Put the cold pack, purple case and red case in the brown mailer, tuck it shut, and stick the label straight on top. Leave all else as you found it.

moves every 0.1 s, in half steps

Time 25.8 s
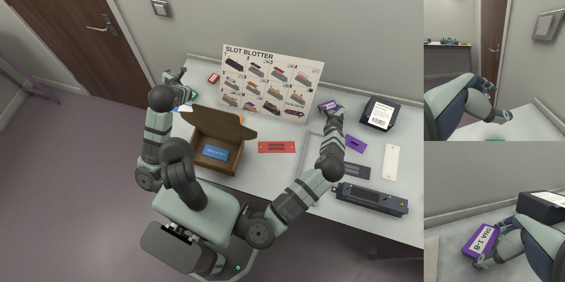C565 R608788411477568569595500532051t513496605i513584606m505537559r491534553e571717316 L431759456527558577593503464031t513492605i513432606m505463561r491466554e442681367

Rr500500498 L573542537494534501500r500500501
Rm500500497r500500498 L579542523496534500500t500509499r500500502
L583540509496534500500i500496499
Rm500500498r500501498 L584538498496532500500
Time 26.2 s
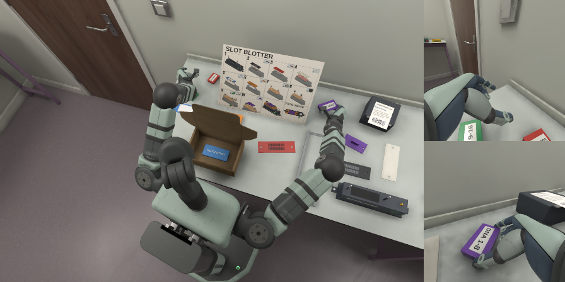C565 R608788411477568569595500532051t513496605i514583606m505537556r491534551e571717316 L449769462545562565581502442041t513497605i512424606m505463563r491466555e444687373

Rm500500498r500501498 L586536488496532500500
L575530484496526500500
R497502499m500501498r500501498 L561524487496522500500
L532514493
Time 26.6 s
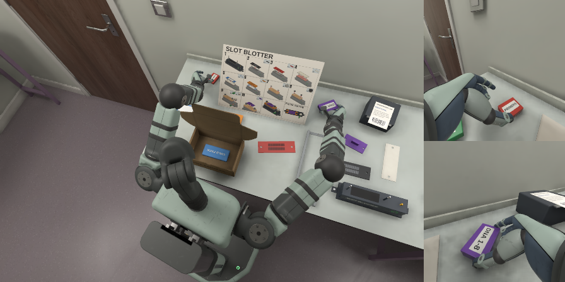C565 R608788411477568569595500532051t513496605i514583606m505537554r491535549e571717316 L466776459557564552568500426041t513497604i512424605m505463563r491466555e447691375

L508504498500504500500
hold
hold
hold
hold
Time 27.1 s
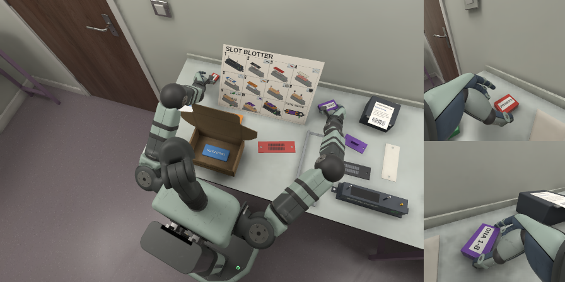C565 R608788411477568569595500532051t513496605i514583606m505538553r491536548e571717316 L467777459557564551566500425041t513497604i512424605m505463563r491466555e447691375

L496498497
hold
L497498499
L497498499
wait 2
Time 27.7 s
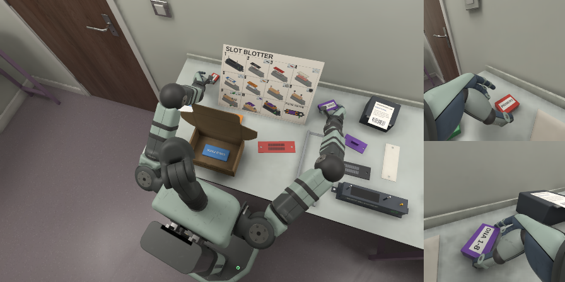C565 R608788411477568569595500532051t513496605i514583606m505538553r491536548e571717316 L467777459557564551566500425041t513497604i512424605m505463563r491466555e447691375

L491498505500508500500t500502500i500498500
L486500512500518500500
L482502518500526500500e465508520
L483508520500528500500e465516524
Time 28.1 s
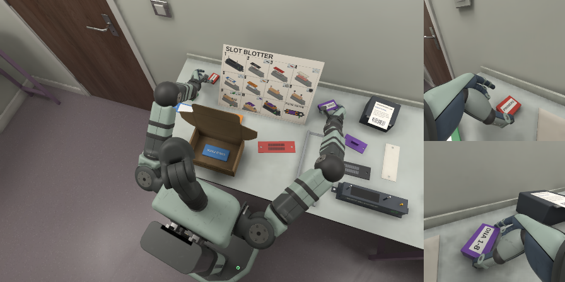C565 R608788411477568569595500532051t513496605i514583606m505538553r491536548e571717316 L464777461564565542555500416044t513499604i512422605m505463563r491466555e442691377

L497522520500522500500e478530531
L512538519500514500500e497544533
Rt501523501i499478501r500500499 L519542515e509546527
L519536511500502500500t500497500i500503500e512540519
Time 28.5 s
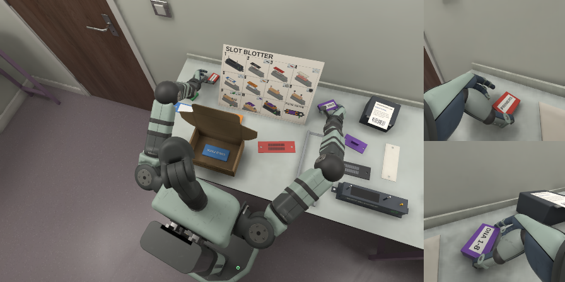C565 R608788411477568569595500532051t513496605i513583605m505538553r491536547e571717316 L467785465567565536547500412044t513499604i512422605m505463563r491466555e440699383

L516528505t500494500i500506500e512534514
L513524504t500491500i500510500e511528512
L508512503t500489500i500511500e506518508
Lt500489500i500511500e504508503
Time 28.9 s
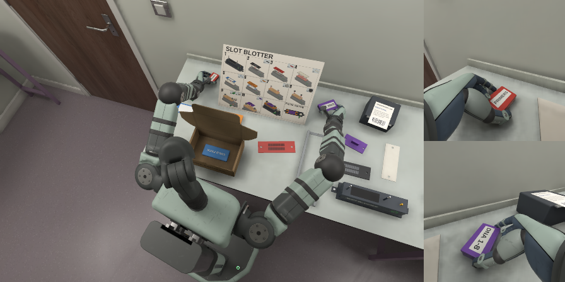C565 R608788411477568569595500532051t514496605i512583605m505538553r491536547e571717316 L470789467567565536547500412030t513490604i512433605m505463563r491466555e442703385

Lt500501500i500505500
Lt500497500i501504500m500500499r500500499
Lt501490499i502511498m500500497r500500497
Lt501481498i502517497
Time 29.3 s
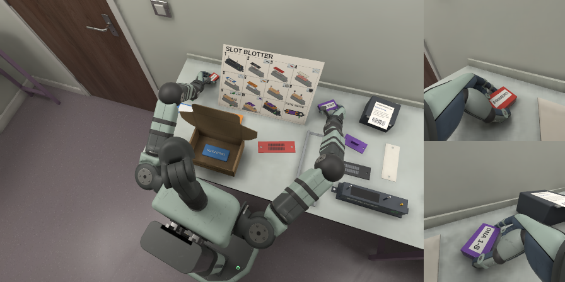C565 R608788411477568569595500532051t514496605i512583605m505538553r491536547e571717316 L470789466567565536547500412026t513488604i513437605m505463561r491466554e442703385

Lt501483498m500500497
Lt501480496i502520495m500500497r500500498
Lt501486498i501515497r500500498
Rt499523501i501478502 L501498497t501491499i501509499m500500497r500500498
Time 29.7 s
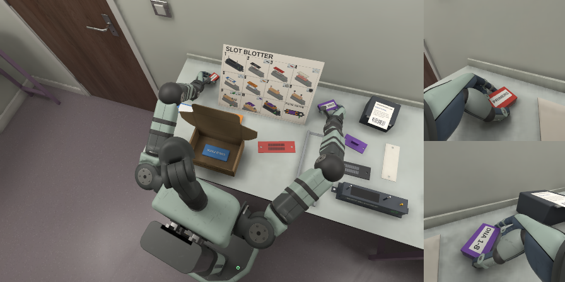C565 R608788411477568569595500532051t514496605i512583605m505538553r491536547e571717316 L470789466567565536547500412024t513487605i513437605m505463558r491466551e442703385

Lt501492499r500500498
Lm500500498r500500498
Li501511498m500500498r500499498
hold
R501488497 L499486498m500500498r500499498
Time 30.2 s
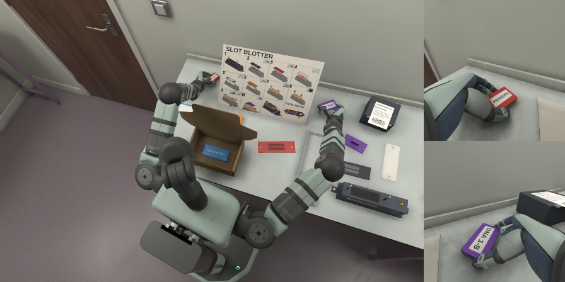C565 R608788411477568569595500532051t514496605i513583605m505538553r491536547e571717316 L470789466567565536547500412025t513487605i513437605m505463555r491465549e442703385

R501466497 L499460498
R497446495 L493442504502504499500
R495436489 L479436511502510499500
R490432480 L464446518499516498500
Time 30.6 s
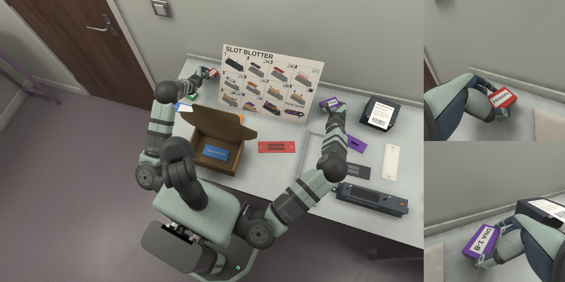C565 R608779410477568569595500532051t512496605i513583605m505538553r491536547e571710313 L468779468569564534544501410025t513488604i513437605m505463553r491465547e438697382

R483424471 L455462527499522498500
R471420461 L463478524500520500500
R459422458 L480490510
R446434460
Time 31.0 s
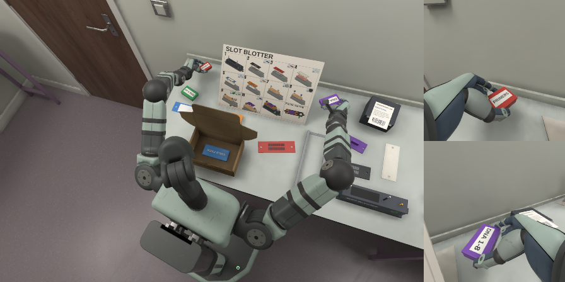C565 R602762403477568569595500532051t512496605i513583605m505538553r491536547e569695303 L461773472572564525532500405025t513488604i513437605m505463553r491465547e430697384

R434448467
R419458474
R411468480 L499500498
R415474483
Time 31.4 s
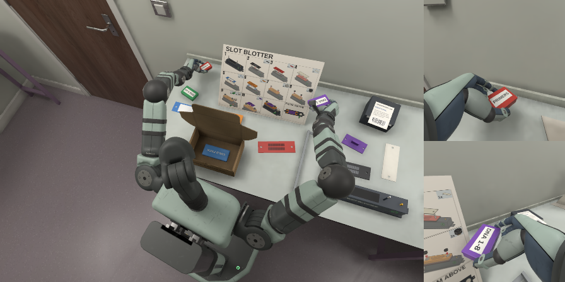C565 R585753397477568569595500532051t512496605i513583605m505538553r491536547e562684296 L462773472572564525533500405025t513488604i513437605m505463553r491465547e430697384

R427478485
R452484489
R478494493
hold
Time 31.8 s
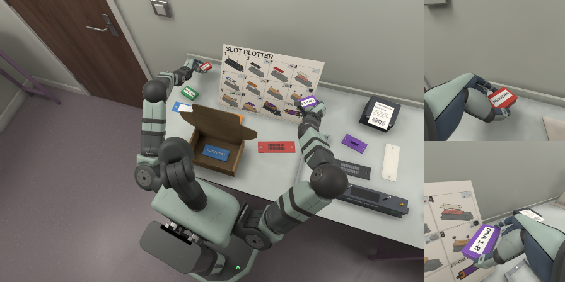C565 R574750395477568569595500531051t512496605i513583605m505538553r491536547e557679295 L461773472572564525533500405025t513488604i513437605m505463553r491465547e430697384

hold
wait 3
R500498496t502523501
hold
R501498497
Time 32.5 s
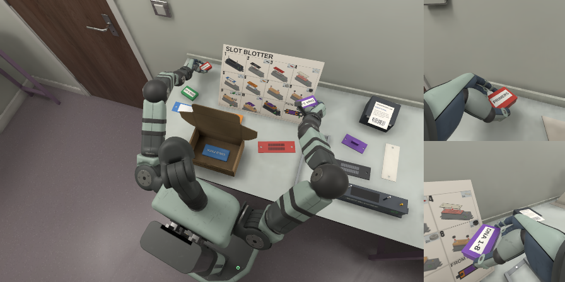C565 R574750395477568569595500532051t513496605i513583605m505538553r491536547e557680295 L461773472572564525533500405025t513488604i513437605m505463553r491465547e430697384

hold
Lt502490499i500509498m500499499r500499499
hold
B494499502
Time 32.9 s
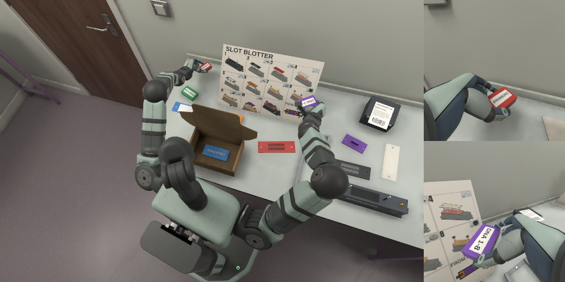C565 R574750395477568569595500532051t513496605i513583605m505538553r491536547e557680295 L461773472572564525533500405025t514488605i512437605m505462553r491464547e430697384

B483497505
B471495508
B461494511
B452493514
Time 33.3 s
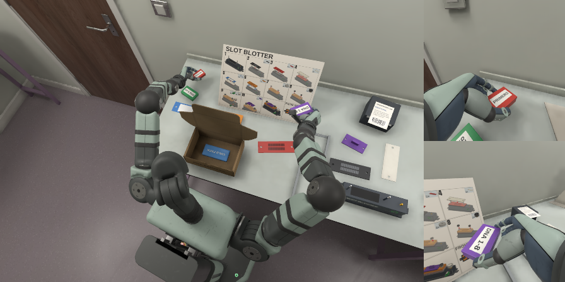C565 R566750384475568569594500534051t513496605i513583605m505538553r491536547e553679285 L451773458572564527535500406025t514488605i512437605m505462553r491464546e424696372

B445491516
B441490517
Lt500491499 B437489519
B437489519
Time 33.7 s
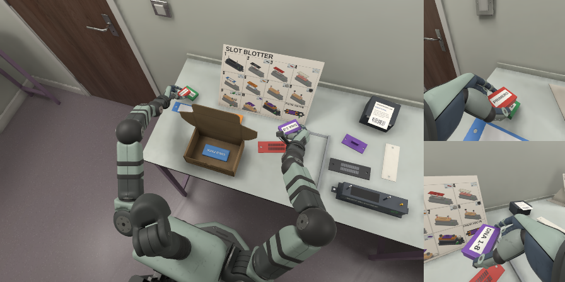C565 R552750365471568567592500539051t513496605i513583605m505538553r491536547e545679266 L433774432570564531540500409025t514488605i512437605m505462553r491464546e411697346

B439489518
B443491517
B449492515
B457493512
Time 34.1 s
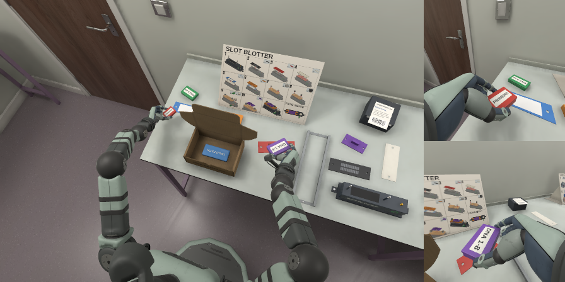C565 R540750345468568566590500544051t513496605i513583605m505538553r491536547e538680246 L418773407568564535545500411025t514488605i512437605m505462553r491464546e400697319

B467494509
Lt499491499 B478496507
B490499504
hold
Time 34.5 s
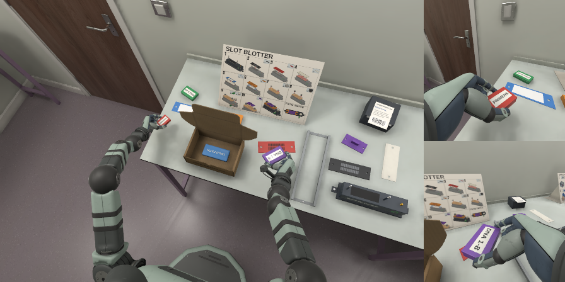C565 R537750338467568565589500545051t513496605i513583605m505538553r491536547e535680238 L414773398568564536547500411025t513488605i512437605m505462553r491464546e396698308

hold
hold
hold
hold
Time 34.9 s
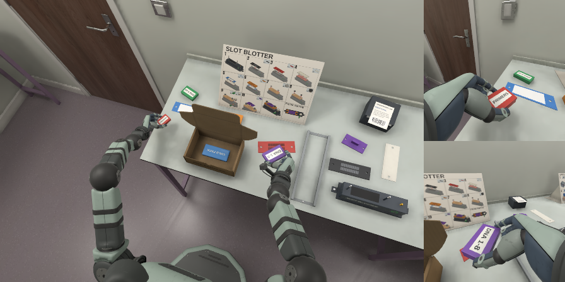C565 R537750339467568565589500546051t513496605i513583605m505538553r491536547e535680238 L413773399568564536546500411025t512488604i512437605m505462553r491464546e395697308

hold
hold
hold
hold
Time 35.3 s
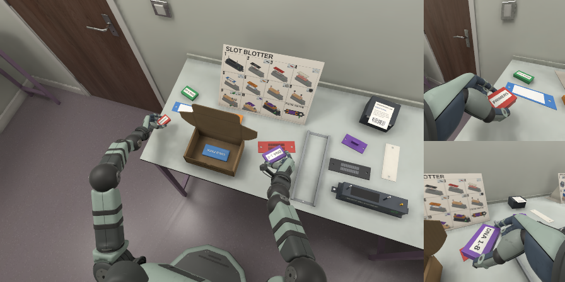C565 R537750339467568565589500545051t513496605i513583605m505538553r491536547e535680238 L414774399568564536546500411025t512488604i512437605m505462553r491464546e395697308

R467506510499496498500
R430514522496492497500
R412520529494490496500
R407522534494490496500
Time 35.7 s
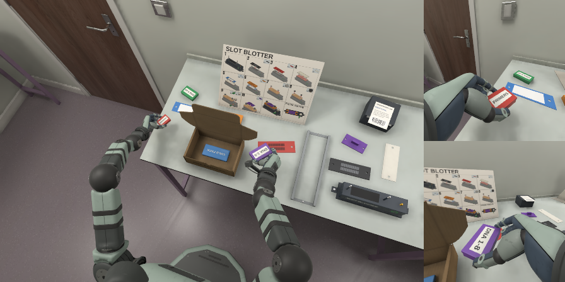C565 R522754345465571561586500551051t513496605i513583605m505538553r491536547e528679245 L413773399568564536547500411025t512488604i512437605m505462553r491464546e395697307

R405522535494490496500
R407520534495490496500
R408520531495490496500
R408522531494490496500
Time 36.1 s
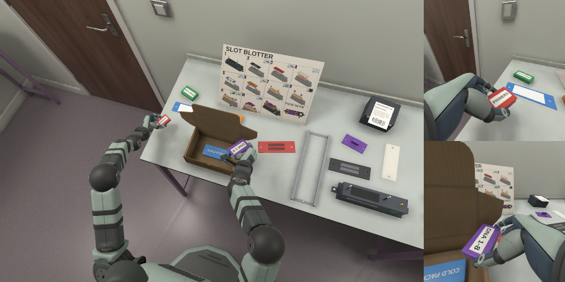C565 R501759353462575555582499557051t513496605i513583605m505538553r491536547e515682257 L413773399568564536547500411025t512488604i512437605m505462553r491464546e395697307

R409520533494490496500
R409520533495490496500
R413520531496490497500
R428516526496492497500
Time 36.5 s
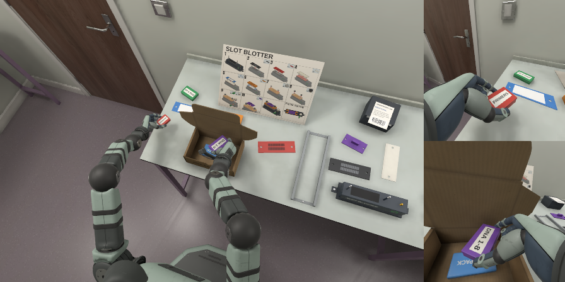C565 R481764361461578549578500563051t513496605i513583605m505538553r491536547e501688265 L413774399568564536547500411025t512488604i512437605m505462553r491464546e395697307

R459508512
R487500502500498500500
hold
R504498495
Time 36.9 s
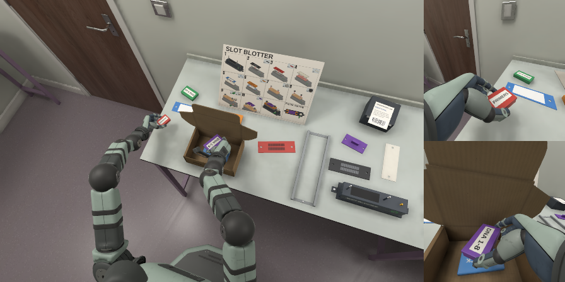C565 R478764362460579547577500564051t513496605i513583605m505538553r491536547e498690267 L413773399568564536546500411025t512488604i512437605m505462553r491464546e396697307

hold
hold
R503498496
R504498498
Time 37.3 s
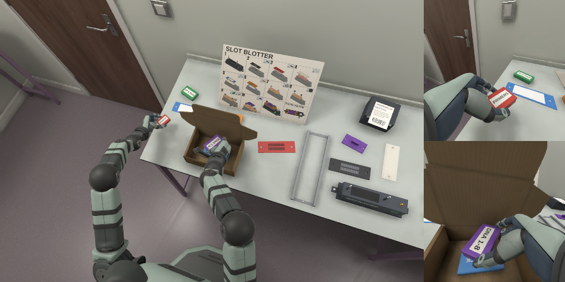C565 R478765362460579547577500564051t513496605i513583605m505538553r491536547e498690267 L413774399568564536546500411025t512488604i512437605m505462553r491464546e395697307

hold
hold
Rt500523501i501477502
hold
R502514495
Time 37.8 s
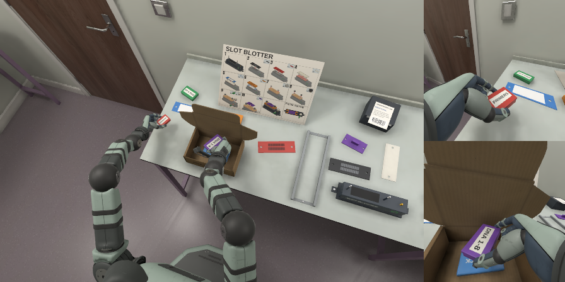C565 R478764362460579547577500564051t513496605i513583605m505538553r491536547e498690267 L413774399568564536546500411025t512488604i512437605m505462553r491464546e395697307

R504542494
R504562494
R502566495
R500556496t500512501i500489502
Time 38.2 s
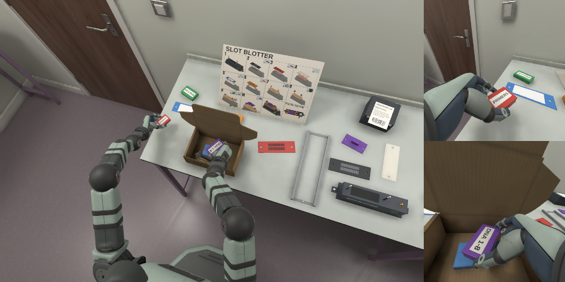C565 R478775361460579547577500564051t512496605i513583605m505538553r491536547e498696272 L413773399568564536547500411025t512488604i512437605m505462553r491464546e395697307

R501542497t501500500i500499500
R501526497t500499500i500501500
R501510497
Rt500500501
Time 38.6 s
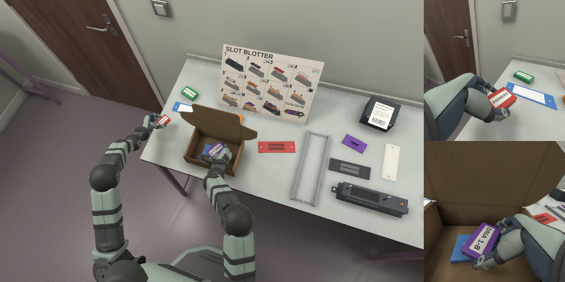C565 R478783362460579548577500564054t513494604i513585605m505538553r491536547e497700274 L413774399568564536547500411025t512488604i512437605m505462553r491464546e395697307

Rt500499500i500501500
Rt500496499i500504499
Rt500496499m500499504r500499504
Ri500502499m500500505r501498505
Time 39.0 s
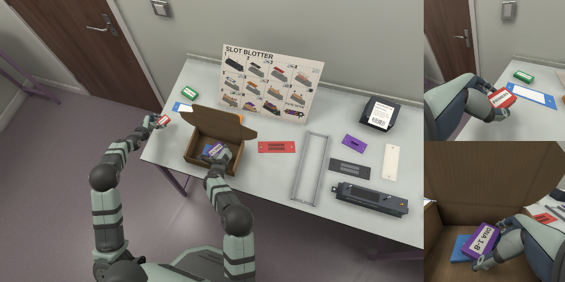C565 R478783362460579547577500564058t512491604i513588604m505537553r491536547e497700274 L413773399568564536546500411025t512488604i512437605m505462553r491464546e395697307

Rm500500506r501498506
Rm500500505r500499505
R503496496m500500504r500500504 L504496494
R503470496m500499503 L522490477500504500500
